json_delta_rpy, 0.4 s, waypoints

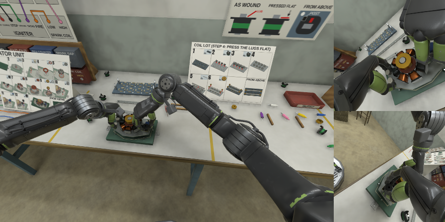R 503 43 878, 0 1 -100, -12 99 1, 17, tips 17 30 125, 25 61 126, 7 63 125, -10 43 56, -22 42 51. L 558 176 853, -1 0 -100, -97 23 1, 34, tips 15 -22 124, 24 -68 125, 6 -74 125, -10 -43 56, -22 -42 51. Base. Head -6 46. Camera 106 -6 1375, 69 -7 -72, -10 -100 0

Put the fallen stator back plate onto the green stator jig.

{"right": {"position": {"x": -1.2, "y": -2.7, "z": -1.2}, "rotation": {"roll": 0.4, "pitch": -0.5, "yaw": 0.5}, "grip": 0.02, "thumb": {"thumb_x": 4.9, "thumb_y": 25.1, "thumb_z": -9.1}, "index": {"index_x": -3.7, "index_y": -16.7, "index_z": -6.7}, "middle": {"middle_x": -0.9, "middle_y": -12.6, "middle_z": -5.8}, "ring": {"ring_x": -0.2, "ring_y": 0.2, "ring_z": -0.1}, "little": {"little_x": 0.7, "little_y": -0.9, "little_z": 0.5}}, "left": {"position": {"x": -1.9, "y": -0.3, "z": 0.6}, "rotation": {"roll": 0.9, "pitch": -0.6, "yaw": 0.5}, "grip": 0.20, "thumb": {"thumb_x": 0.8, "thumb_y": -22.9, "thumb_z": -6.4}, "index": {"index_x": -1.5, "index_y": 8.5, "index_z": -2.2}, "middle": {"middle_x": 0.5, "middle_y": 16.6, "middle_z": -6.6}, "ring": {"ring_x": 0.2, "ring_y": 0.0, "ring_z": -0.7}, "little": {"little_x": 0.7, "little_y": 0.6, "little_z": 0.6}}, "base": {"forward": 0.0, "left": 0.2, "turn_left": 0.0}, "head": {"pan": 0.0, "tilt": 0.1}}
